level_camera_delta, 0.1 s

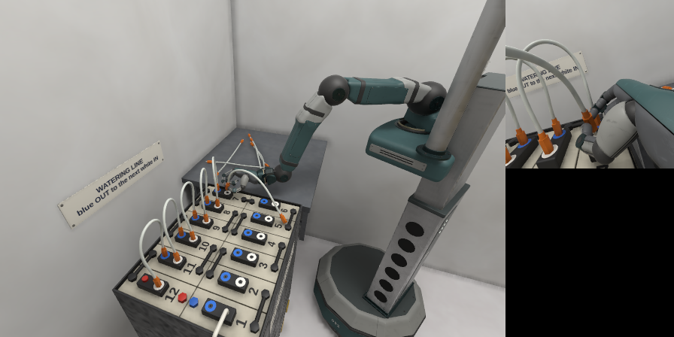R -112 570 745, -71 38 -59, -70 -28 66, 3, tips 18 34 107, 18 57 107, 6 46 62. Base. Camera 1479, 0 54 84, 100 1 0

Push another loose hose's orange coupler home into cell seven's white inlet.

R501505500500500500497t501511495i503488492m500500500 B500500500
